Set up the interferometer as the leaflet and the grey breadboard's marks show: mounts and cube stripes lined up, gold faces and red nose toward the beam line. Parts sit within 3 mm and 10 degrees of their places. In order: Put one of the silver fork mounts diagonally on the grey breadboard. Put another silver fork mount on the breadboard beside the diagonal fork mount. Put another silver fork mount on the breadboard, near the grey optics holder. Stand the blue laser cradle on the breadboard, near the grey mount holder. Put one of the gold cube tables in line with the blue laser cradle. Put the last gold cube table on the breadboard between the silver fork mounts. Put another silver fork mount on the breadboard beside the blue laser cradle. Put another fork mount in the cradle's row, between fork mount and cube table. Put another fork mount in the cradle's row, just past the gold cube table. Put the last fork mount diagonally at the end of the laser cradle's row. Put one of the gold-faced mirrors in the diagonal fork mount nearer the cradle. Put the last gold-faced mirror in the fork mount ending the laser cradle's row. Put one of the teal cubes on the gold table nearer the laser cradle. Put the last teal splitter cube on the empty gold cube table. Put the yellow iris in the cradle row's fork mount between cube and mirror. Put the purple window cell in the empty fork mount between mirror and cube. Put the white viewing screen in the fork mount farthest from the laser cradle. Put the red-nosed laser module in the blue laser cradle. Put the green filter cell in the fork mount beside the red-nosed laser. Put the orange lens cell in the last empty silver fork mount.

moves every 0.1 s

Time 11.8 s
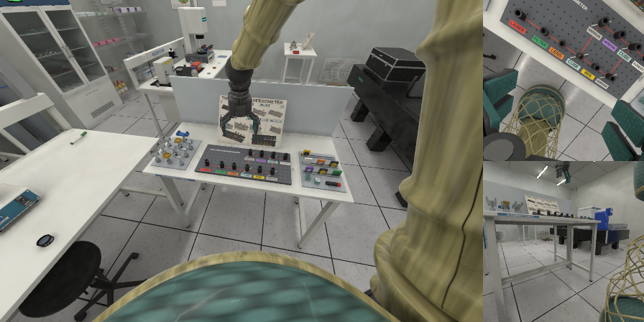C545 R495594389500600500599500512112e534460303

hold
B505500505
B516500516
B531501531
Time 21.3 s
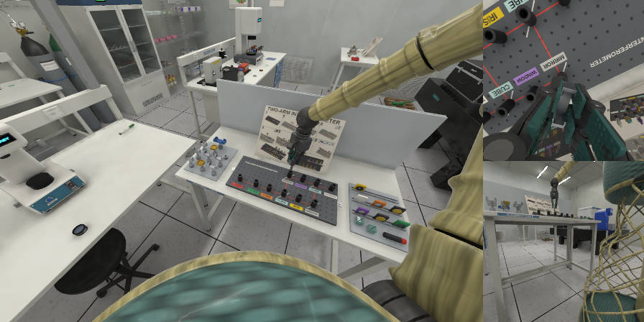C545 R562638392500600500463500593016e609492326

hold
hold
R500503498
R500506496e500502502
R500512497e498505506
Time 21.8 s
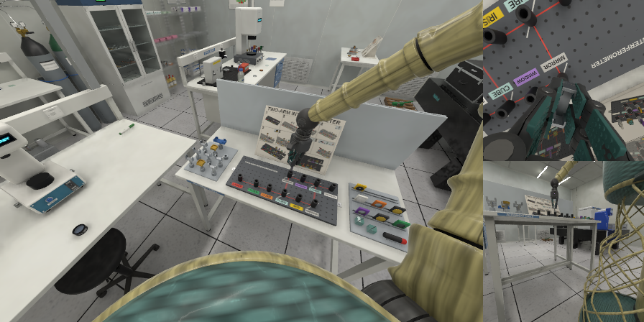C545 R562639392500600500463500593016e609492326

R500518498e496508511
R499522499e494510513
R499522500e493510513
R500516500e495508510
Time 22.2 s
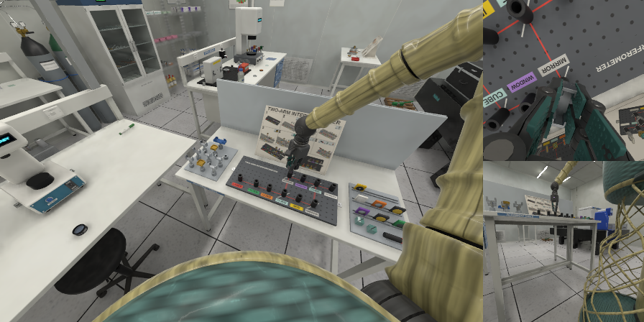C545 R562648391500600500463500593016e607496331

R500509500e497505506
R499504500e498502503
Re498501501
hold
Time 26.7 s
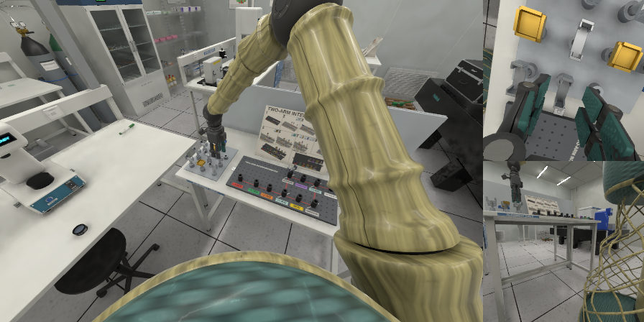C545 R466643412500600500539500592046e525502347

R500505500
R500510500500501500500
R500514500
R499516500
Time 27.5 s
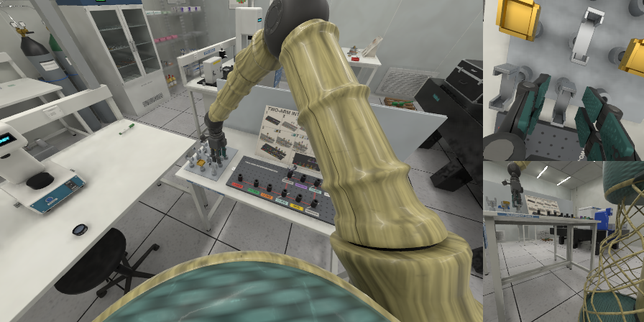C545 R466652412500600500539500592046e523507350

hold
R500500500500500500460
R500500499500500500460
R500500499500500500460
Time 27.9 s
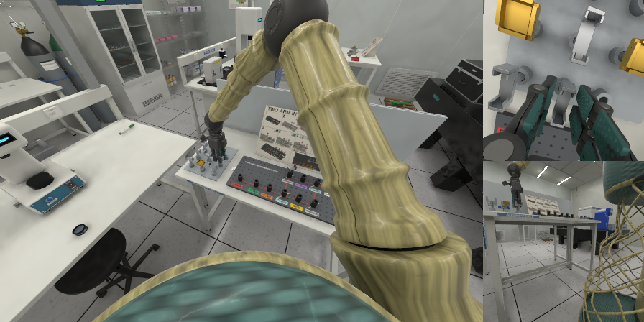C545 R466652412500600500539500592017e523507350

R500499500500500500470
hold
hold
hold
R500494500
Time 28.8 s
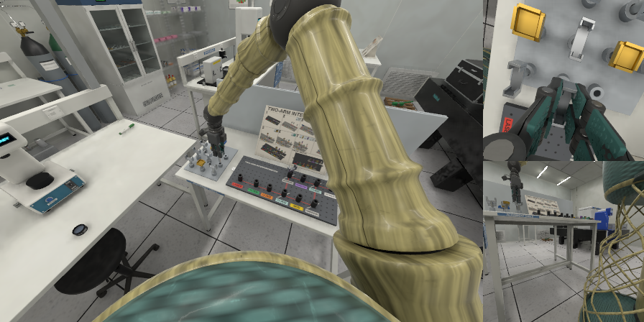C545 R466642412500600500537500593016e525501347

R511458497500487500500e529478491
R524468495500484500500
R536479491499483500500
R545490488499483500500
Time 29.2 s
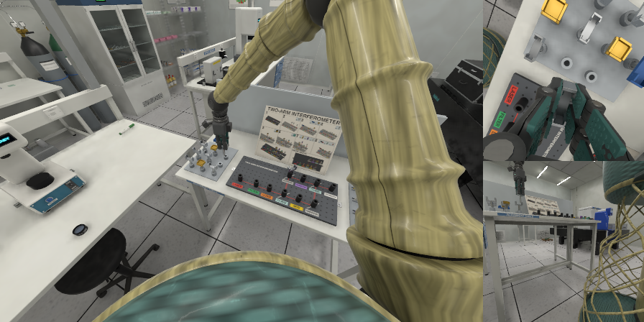C545 R476628409500600501516499599016e540492343

R549496487499482500500
R551498487500481500500
R552499487500481499500
R551499487499481499500
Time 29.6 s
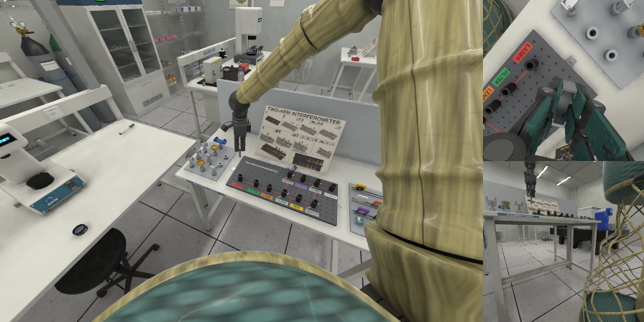C545 R498627404500600501488499599016e561488340

R550499487499481500500
R551498487500481500500e553501488
R552498487500481499500e553502486
R551499487500481499500
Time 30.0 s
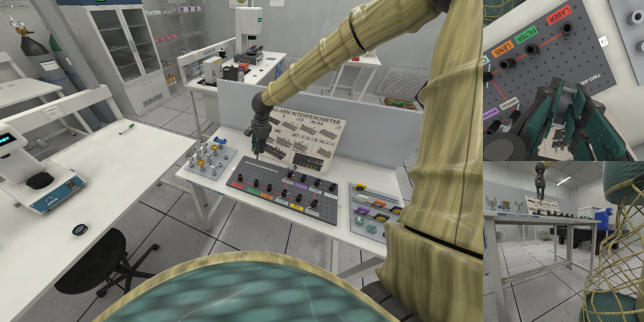C545 R517626399499600501463499593016e584488335

R550498488500481499500
R550499487499482499500
R551499487499481500500
R552498487500481500500
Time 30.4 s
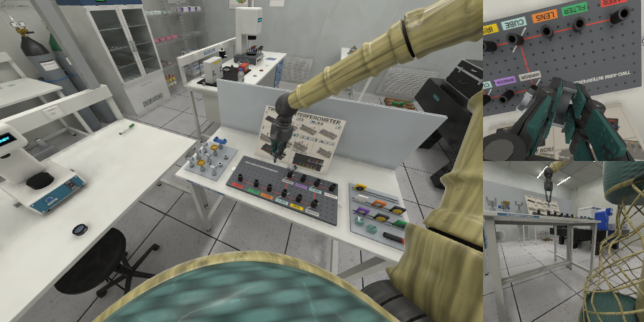C545 R542626393499600500436499577016e606490326

R552498487500481499500
R550498487500481499500e549514473
R549499487500482499500e549517471
R546502488499483499500
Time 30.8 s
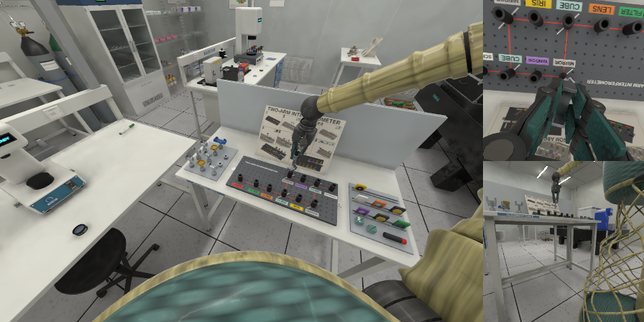C545 R564625388499600501417499555016e628496314

R541505490499485499500
R529514494500489499500
R517522496500493499500
R507523499
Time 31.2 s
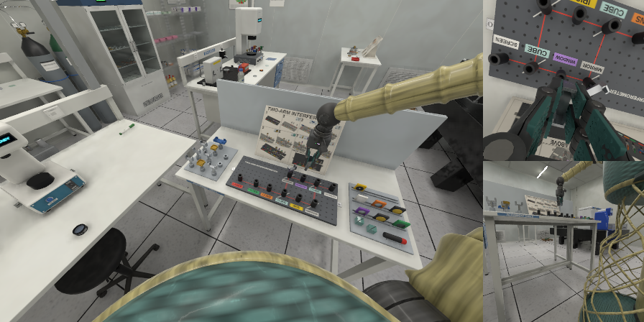C545 R578631385500600500408500540016e638502309

R502519500
R499511500
R499505499e502505503
Re504504500
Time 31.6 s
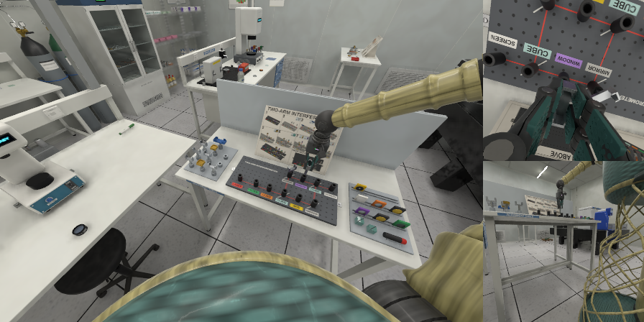C545 R578637384500600500408500539016e638504311

R500500500
hold
hold
hold
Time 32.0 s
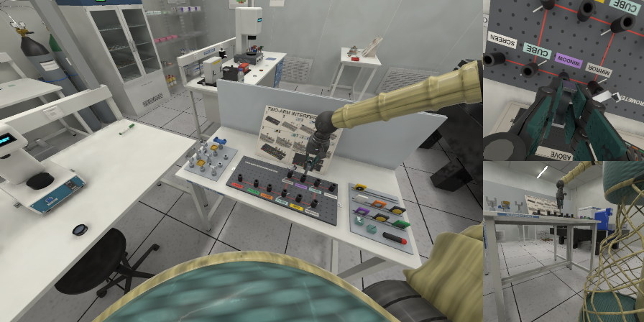C545 R578638384500600500408500540016e639505311

hold
hold
R499499499
hold
hold
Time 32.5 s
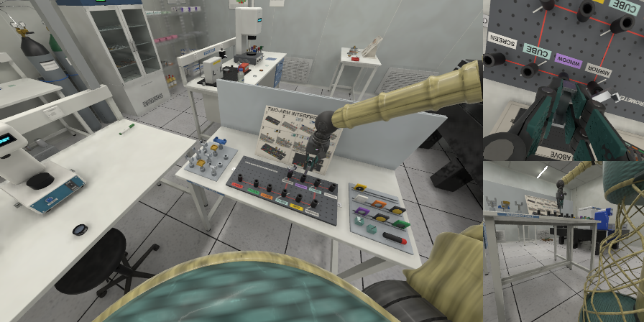C545 R578638384500600500408500540016e638505311

R499499500
hold
R500501500
R500505499
R499511499
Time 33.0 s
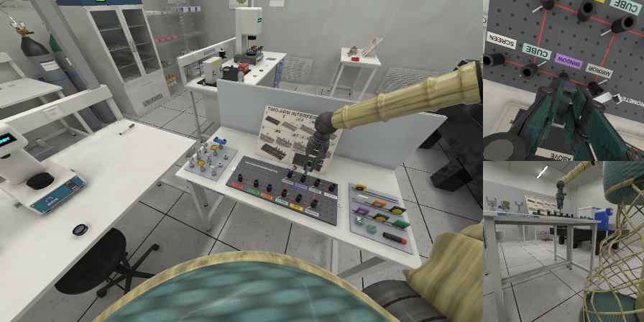C545 R578639384500600500408500540016e638505312

R499517500
R499520500
R500522499
R500519499
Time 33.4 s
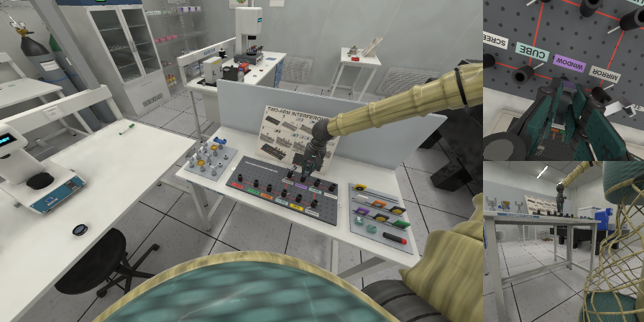C545 R578648384500600500408500540016e636508317

R499513500
R499507500
hold
hold
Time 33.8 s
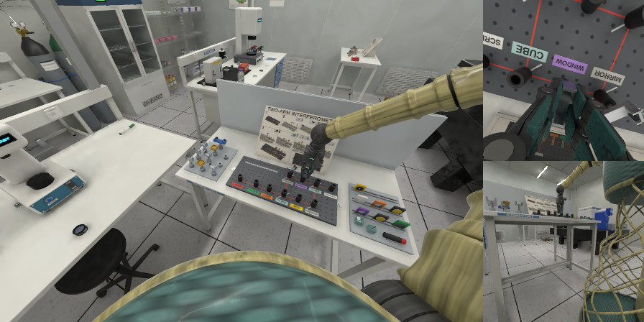C545 R578651384500600500408500540016e635509319

R500500499500501500516
hold
R499500500500500500500
R499500500
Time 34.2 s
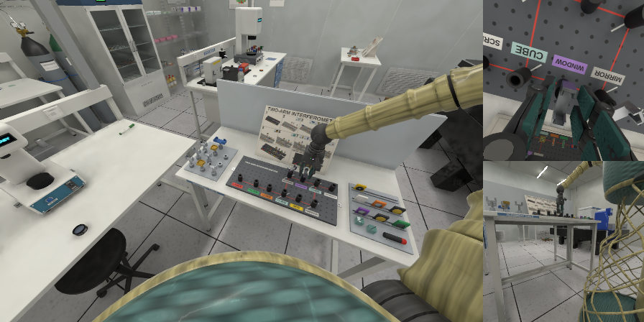C545 R578651384500600500408500540032e635509319

R499496500
R500491499
R499480499500500500514e506495488
R498468500e508491482
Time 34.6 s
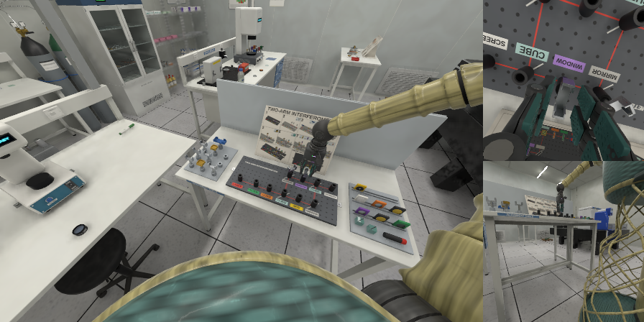C545 R578645384500600500408500540040e636508316

R493465501500503500500
R484469501500508500500
R470479503499512500500
R458490505499516500500
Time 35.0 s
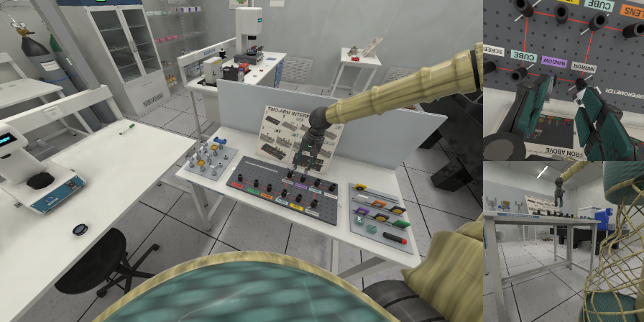C545 R569633385500600500415500552046e633500314

R451497505500518500500e458484526
R449499505500519500500e456485526
R449499504500519500500e453486525
R448499505500519500500e451487523
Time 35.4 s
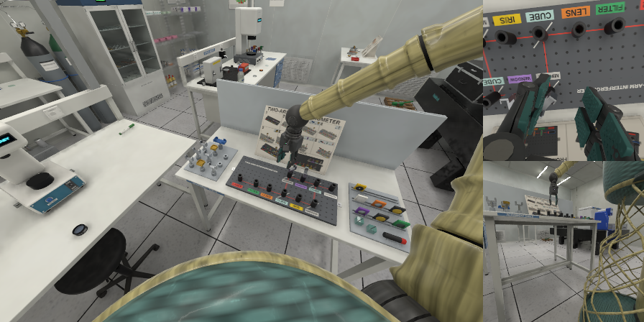C545 R547633387501600500433501574046e612493325

R448499506500519501500e451489521
R448499505500519501500e451490519
R448499505501520501500e450491516
R448498505501520500500e449493514
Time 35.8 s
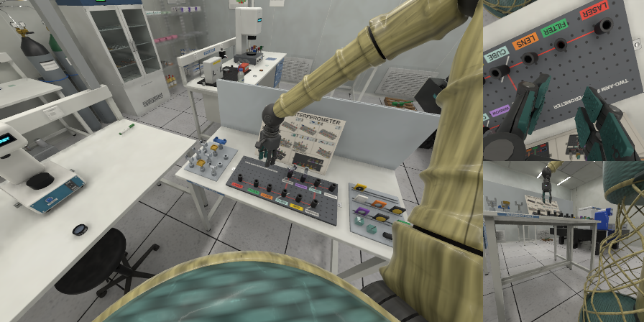C545 R525633389500600500458500591046e590489333

R448498505500519500500e449495512
R448499505500519501500e449496510
R448499505500519501500e451497509
R448499505500519501500e450499507
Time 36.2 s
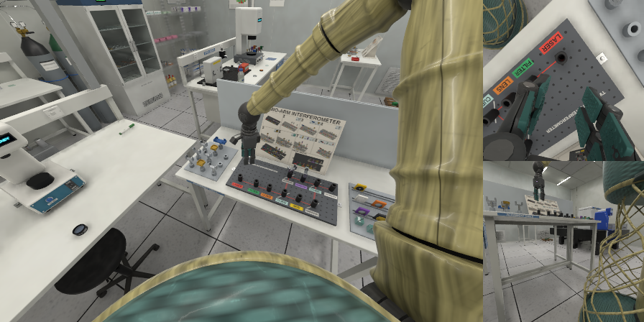C545 R502633391500600500485501599046e567487338

R449499505500519500500e451500505
R448499505501519500500e451501503
R448498506501520501500
R448499505500519501500
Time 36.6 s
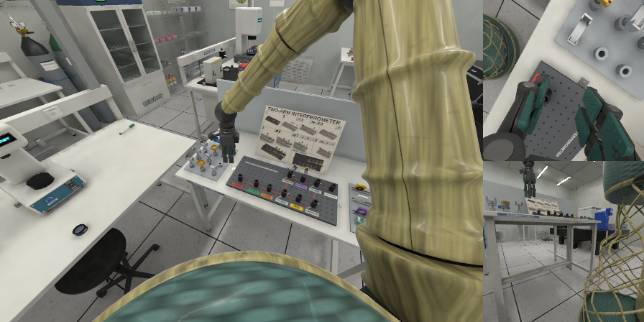C545 R479632394500600500515500599046e546487340

R451500505500518500500
R455503505501517500500
R463509504501514501500
R475519502500510501500
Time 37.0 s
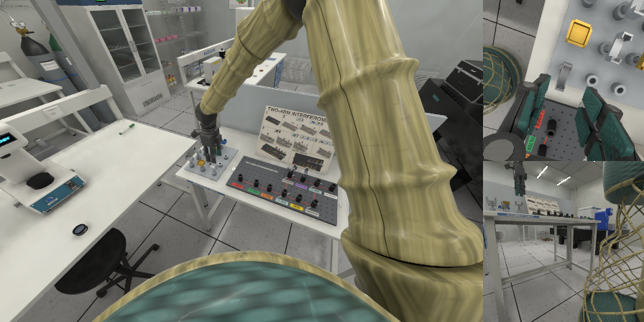C545 R461635395500600500538500593046e527491340

R487524501500506501500
R495521501
R499512500
hold
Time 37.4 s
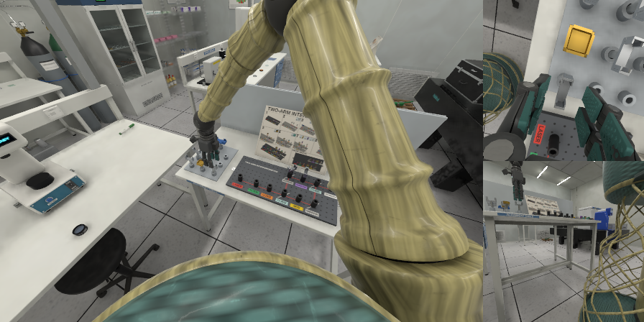C545 R459643396500600500541500591046e521496342

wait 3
R500500500
R500500500
hold
hold
R500503500
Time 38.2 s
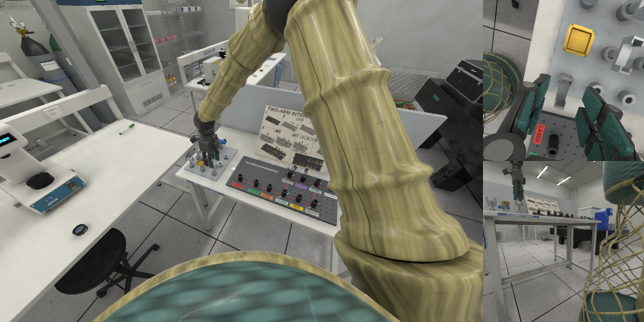C545 R459642396499600500541500591046e521496342

R500506500500499499500
R499510501
R499514501500499500500
R500516500
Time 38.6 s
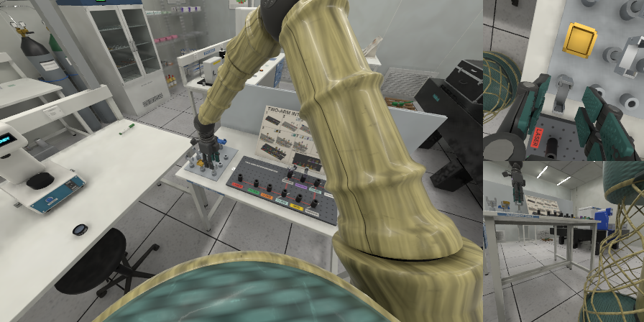C545 R459646396500600500540500592046e520499344

R500515500
R500511500
R500507499
R500503499
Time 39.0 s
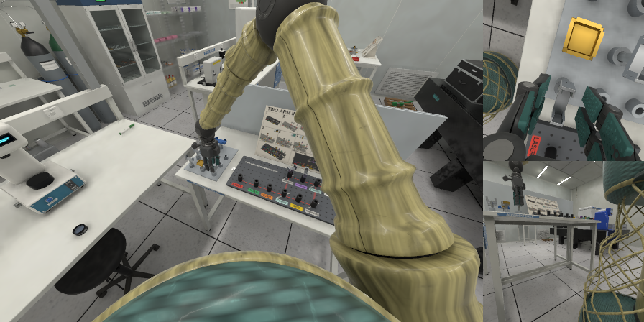C545 R459652396500600500539500592046e518502345

hold
R500500500
R500500500500500500460
R500500500500500500460
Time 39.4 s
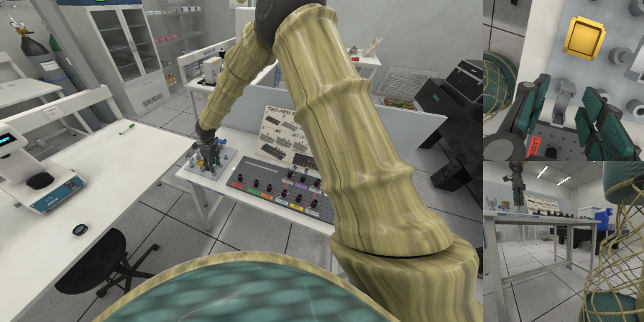C545 R459652396500600500539500592041e518502345

R500500500500500500460
R500500500500500500468
hold
hold
R500496500
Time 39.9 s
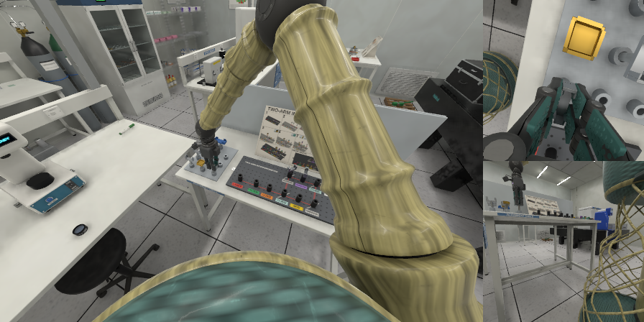C545 R459652396500600500539500592016e518502345

R500491500
R500481500
R500470499501501500500
R503460499500504500500
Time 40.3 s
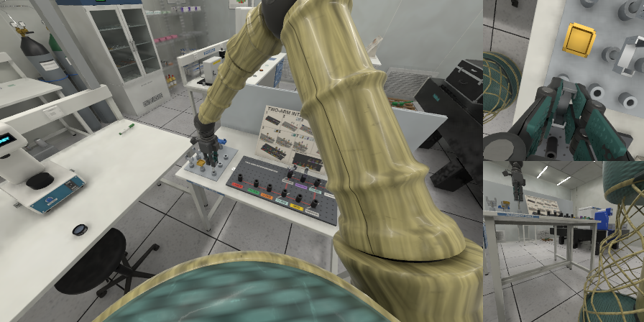C545 R459642396500600501541500591016e520497342

R507455498500508500500e516473483
R517461496500511500500
R530473495500512500500
R541485493499513500500
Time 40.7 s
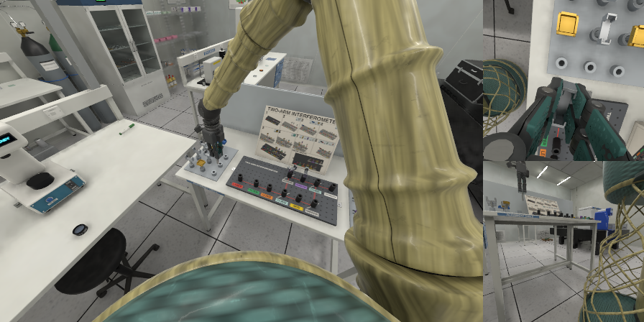C545 R469628394500600501555500584016e528485335

R549494492499514500500
R553498491499515500500
R554499490500516499500
R554498490500516499500
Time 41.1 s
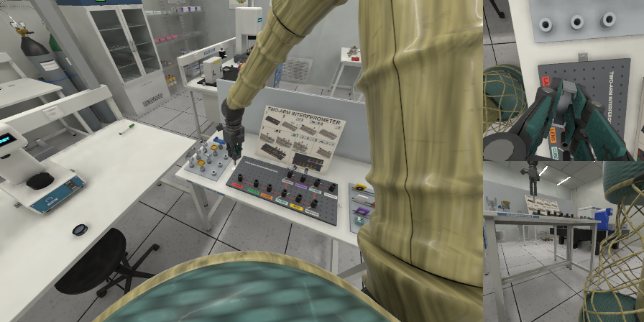C545 R492627390499600501572500569016e538478329

R553499490500515499500
R554499491500515499500
R555499491499515500500
R554498491499515500500e528491489
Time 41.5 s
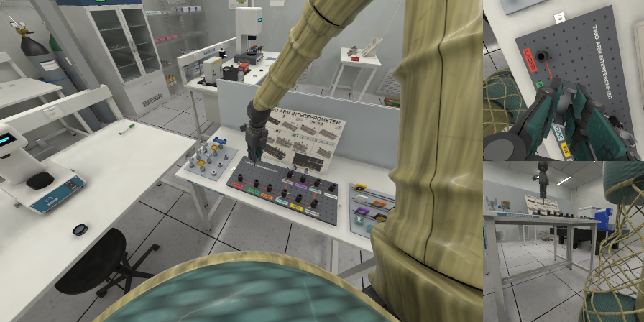C545 R515627386499600500586501551016e549472324

R554498490500515499500e525492489
R553499490500515499500
R553499490500515499500
R553499491500515499500
